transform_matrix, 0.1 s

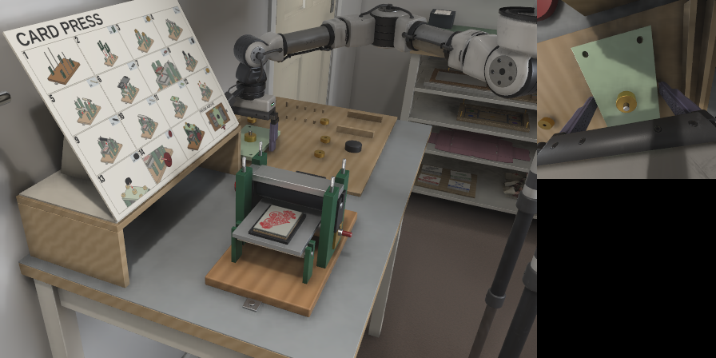R 798 46 27, 0 0 -100, 100 -1 0, 108. Base. Camera 357 1095 550, 30 -82 -48, -93 -37 4
matrix: 0.010 1.000 -0.004 0.798 1.000 -0.010 0.000 0.046 0.000 -0.004 -1.000 0.027; gripper: 0.108
base: 0.000 0.000 0.000

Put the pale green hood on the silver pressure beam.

matrix: 0.011 1.000 -0.004 0.798 1.000 -0.011 0.000 0.046 0.000 -0.004 -1.000 0.027; gripper: 0.082
